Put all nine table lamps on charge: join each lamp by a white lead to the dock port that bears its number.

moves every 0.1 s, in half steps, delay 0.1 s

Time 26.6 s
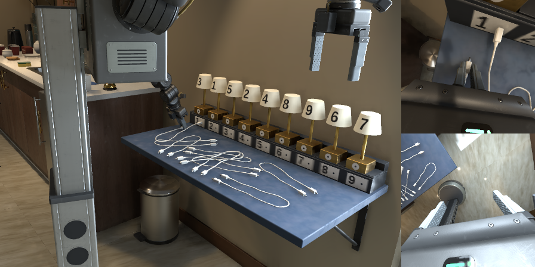C520 R570532440500600500535500406110e527441399 L483649702533589531567500426012e418548653

L532436478
L553438462
L574450450500502500500e521486510
L585462443500504500500
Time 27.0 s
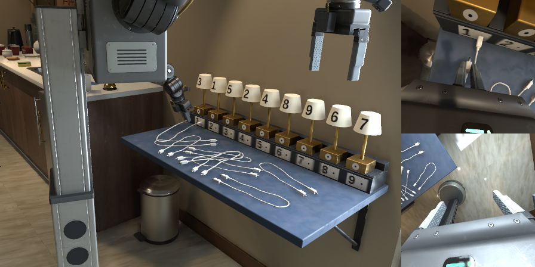C520 R569532440500600500535500406110e527441399 L490638697534589531567500425012e417543656

L591470443
L588474449498504500500
L576482474
L562488497
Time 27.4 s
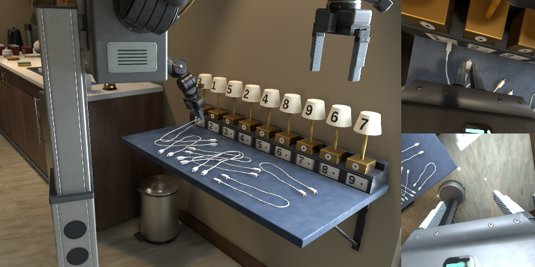C520 R570532440500600500535500406110e527441399 L509632686535589529565500424012e427545655

L538494507
hold
hold
hold
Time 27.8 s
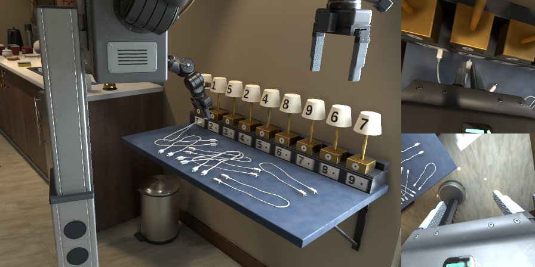C520 R570532440500600500535500406110e527441399 L514632687535589529565500424012e432546655

L501498510
L504498520
L510498523
L515500519
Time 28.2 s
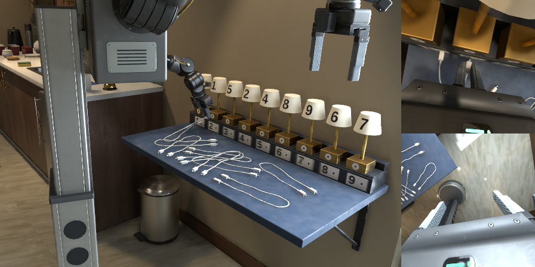C520 R569532440500600500535500406110e527441399 L514631690535589529565500424012e433546655

L515500515
L515500515
L519502516
L521502516
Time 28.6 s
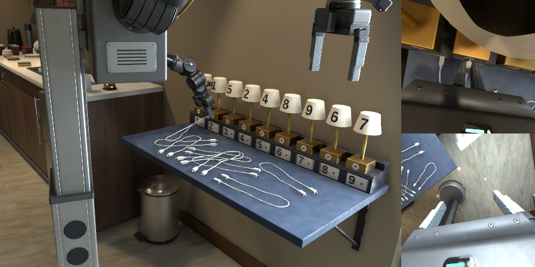C520 R569532440500600500535500406110e527441399 L516631692534589529564500424012e436546654

L519502516
hold
hold
hold
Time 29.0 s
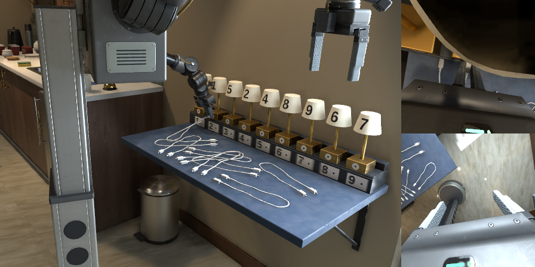C520 R569532440500600500535500406110e527441399 L517631693534590529564500424012e439547654

L504502504
L498500500502500498513
L496500498
hold
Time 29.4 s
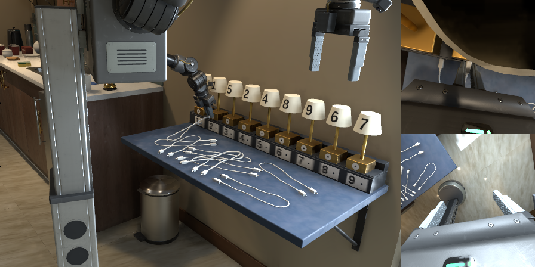C520 R570532440500600500535500406110e527441399 L517631693534589529565500424012e438547654

hold
R498500498 L496494498
L491474493
L485454485500504500500
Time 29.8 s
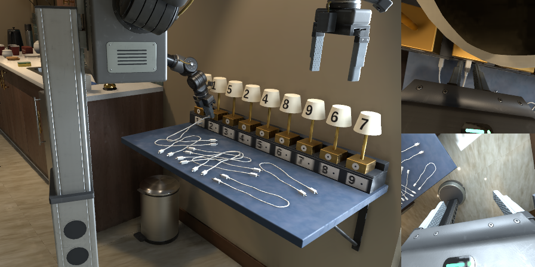C520 R570532440500600500535500406110e527441399 L517630692535589529564500423025e436546655

L487448463500516500500
L491460441500530500500
L496490419498538500500
L496516405498542500500e474498502
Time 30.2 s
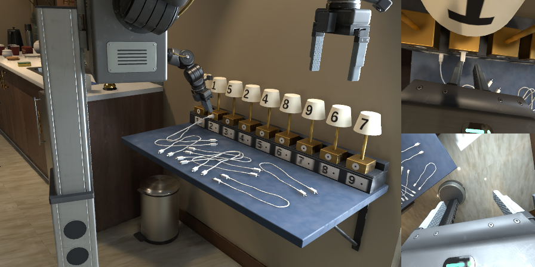C520 R570532440500600500535500406110e527441399 L515622685538589525554501416025e430542657

R500500498 L498534400498542500500e480506498
L496538401500542500500
L498544406500540500500
L497550415500538500500
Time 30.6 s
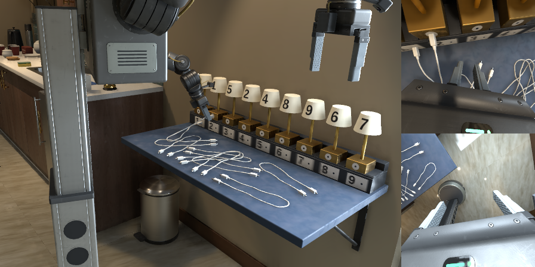C520 R570532440500600500535500406110e526441399 L514628665543589513528500404025e425543657

L503560440498530500500
L506560470500518500500
L509542491
L504516498
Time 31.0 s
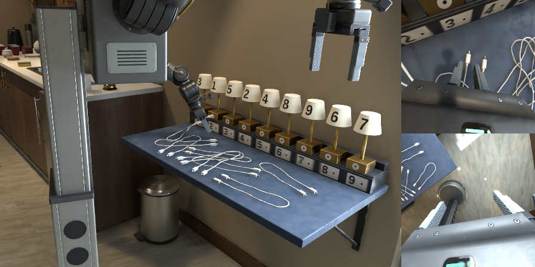C520 R570532440500600500535500406110e526441399 L515640655545589505510500401025e427550653

hold
hold
hold
L516532503500498500500
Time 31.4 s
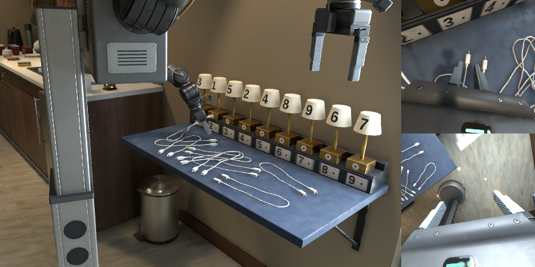C520 R569532440500600500535500406110e526441399 L515640655545589505511500401025e427550653

L532562507
L532560503498498500500
L520532504
L506512500
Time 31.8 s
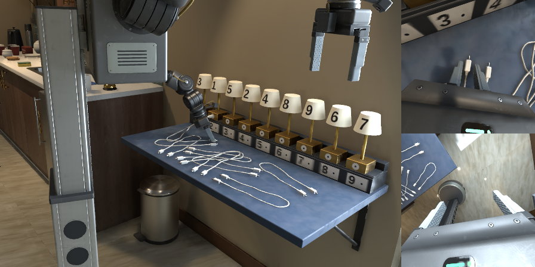C520 R570532440500600500535500406110e526441399 L520649656545589505512500401025e433556649

hold
hold
L500498500500500500475
hold
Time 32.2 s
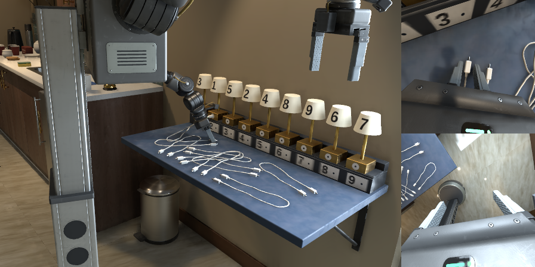C520 R569532440500600500535500406110e526441399 L520650655545589505512500401025e434557648

hold
hold
hold
hold
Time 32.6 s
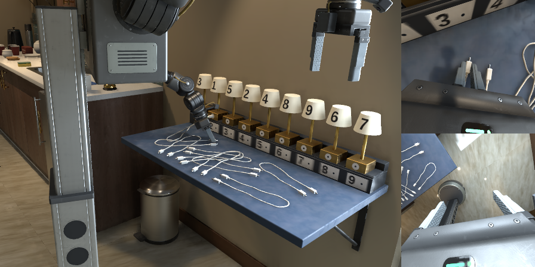C520 R570532440500600500535500406110e526441399 L520650656545589505512500401012e434557648

L500496500500498500500
L502478500500494500500
L504458500500490500500
L512456499500480500500
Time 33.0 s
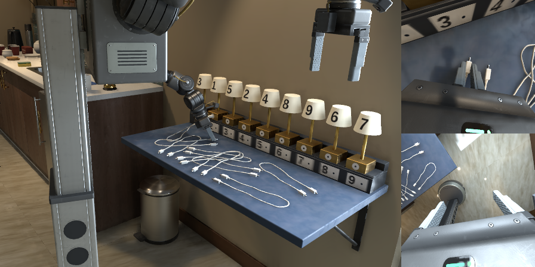C520 R570532440500600500535500406110e526441399 L520648656545589506514500401012e434556648

L518470497500472500500
L524486498500464500500
L528496498502462500500
L530500496500462500500e532518480
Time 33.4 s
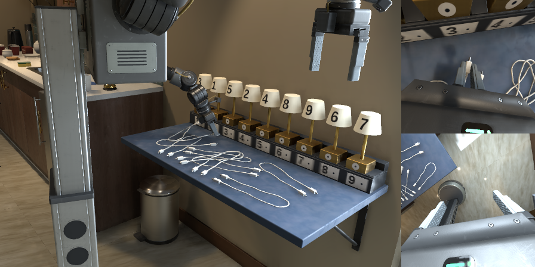C520 R569532440500600500535500406110e526441399 L524642655543589515534500406012e434556648

L528500498500462500500e536516481
L528500502500462500500
L530506502500466500500
L537510513502474500500
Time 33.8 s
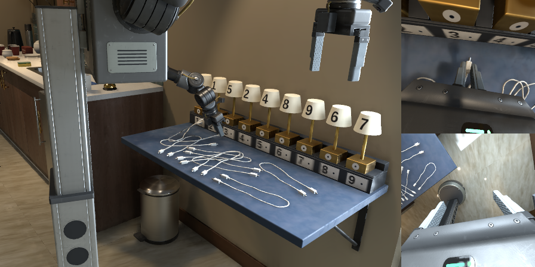C520 R569532440500600500535500406110e527441399 L530643655537589526559499419012e443561643

L538516521502484500500
L527514518
hold
hold
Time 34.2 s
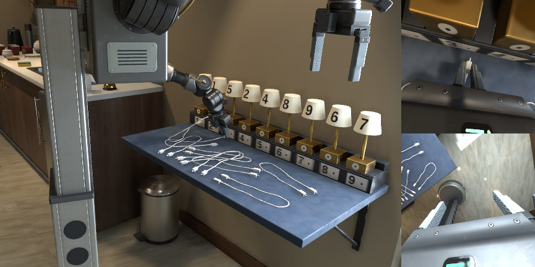C520 R570532440500600500535500406110e527441399 L536645658534589530565500424012e449562640

hold
hold
hold
hold
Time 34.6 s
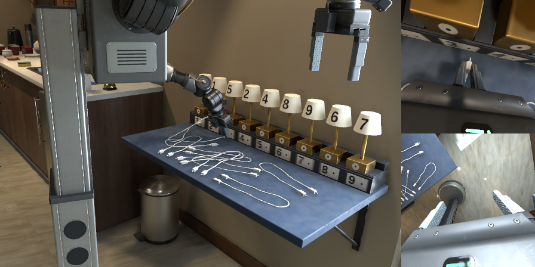C520 R569532440500600500535500406110e527441399 L536645658535589530565500424012e450562640

hold
L503498510
L504496520
L508496523
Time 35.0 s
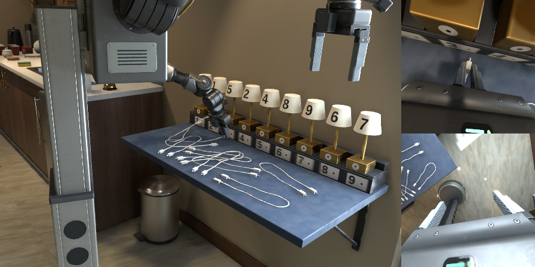C520 R570532440500600500535500406110e527441399 L536645659535589529564500424012e450562640

L513498519
L517500515
L517500513
L517500513
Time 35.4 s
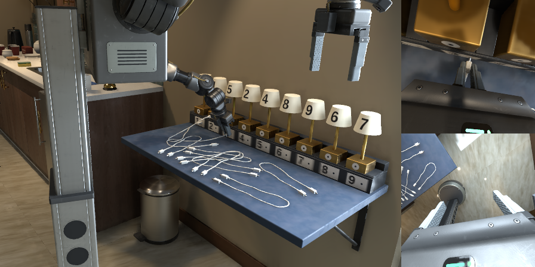C520 R569532440500600500535500406110e527441399 L539645663534589529564500423012e453561640

L519502516
L517502515
L515502513
hold
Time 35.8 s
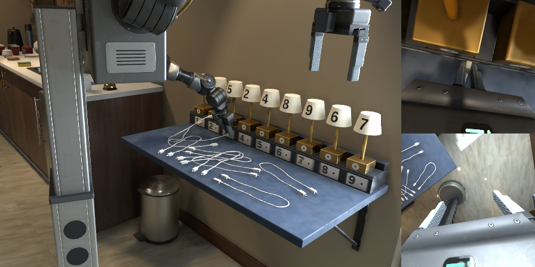C520 R569532439500600500535500406110e527441399 L540645664534589529564500423012e456561639

hold
L504500504
L498500500500498498513
L496500498
L496500498
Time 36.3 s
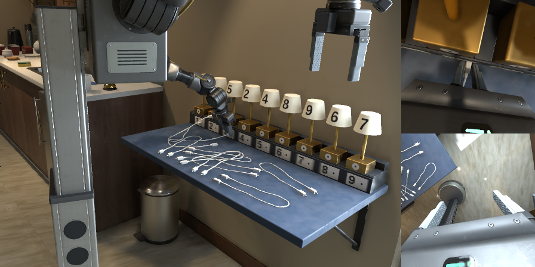C520 R570532440500600500535500406110e527441399 L540645664534589529565500424024e455561639

hold
R498500500 L496496498
L489482493500502500500
L479470484500506500500
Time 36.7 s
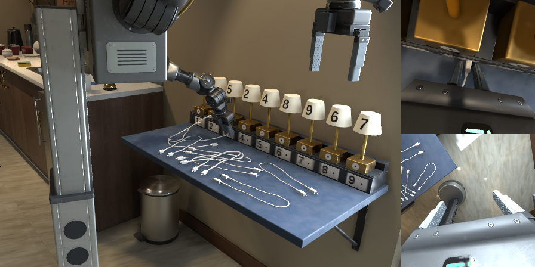C520 R570532440500600500535500406110e527441399 L539644663535589529565500424025e453561640

L463466467500514500500
R498498498 L450476448500522500500e435488529
L437486437500528500500
L431492430500532500500
